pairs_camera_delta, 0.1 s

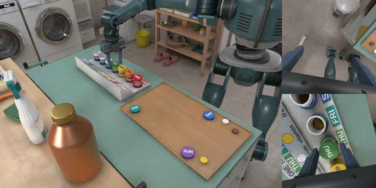R -129 -155 1073, 3 78 63, 87 -33 36, 48. L 532 10 531, 5 78 62, -89 -25 38, 110. Base. Camera 596, -5 -78 -62

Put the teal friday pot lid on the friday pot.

R: position x=+1 y=-12 z=-15 rotation rx=+0.0 ry=+0.6 rz=+0.5 | base forward=+0 left=+0 turn_left=+0.0
